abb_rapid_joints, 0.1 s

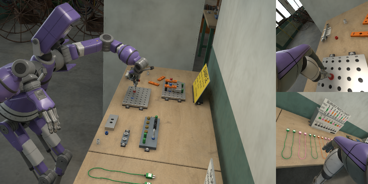R joints 139 93 -72 124 -97 101 -132, 375 -406 318, 0 0 -100, 92 -38 0, 96, tips 15 -12 123, 21 106 124, 4 106 125, -13 107 122. L joints 131 61 -121 83 82 -106 151, 449 483 86, 0 0 -100, 68 -73 0, 0, tips 16 -35 125, 16 -57 126, 7 -43 74, -10 -40 66. Torso joints 427. Base. Camera 939 -1139 954, -24 84 -48, 95 31 7
T_ROB_R: MoveAbsJ [139.0,92.7,-71.6,123.9,-97.5,101.5,-131.8], vmax, fine, tool0;
T_ROB_R: g_MoveTo 96.0;
T_ROB_R: Set_thumb [15.0,-12.1,123.1];
T_ROB_R: Set_index [21.1,105.7,124.2];
T_ROB_R: Set_middle [4.0,106.3,125.3];
T_ROB_R: Set_ring [-12.5,106.7,121.6];
T_ROB_L: MoveAbsJ [131.3,61.1,-121.3,82.5,81.9,-105.7,150.9], vmax, fine, tool0;
T_ROB_L: g_MoveTo 0.0;
T_ROB_L: Set_thumb [15.6,-35.2,124.8];
T_ROB_L: Set_index [15.9,-56.7,125.5];
T_ROB_L: Set_middle [6.7,-43.1,74.3];
T_ROB_L: Set_ring [-10.0,-40.0,65.9];
Set_torso [426.7];
Set_base [0.0,0.0,0.0];

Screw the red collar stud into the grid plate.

T_ROB_R: MoveAbsJ [139.0,92.8,-71.6,124.0,-97.5,101.5,-131.8], vmax, fine, tool0;
T_ROB_R: Set_thumb [14.9,-12.0,123.1];
T_ROB_L: MoveAbsJ [135.8,68.2,-124.2,96.9,68.5,-99.2,134.2], vmax, fine, tool0;
T_ROB_L: Set_thumb [16.6,-51.8,119.3];
T_ROB_L: Set_index [18.4,-44.1,120.6];
T_ROB_L: Set_middle [6.7,-43.1,71.3];
T_ROB_L: Set_ring [-10.0,-40.0,63.0];
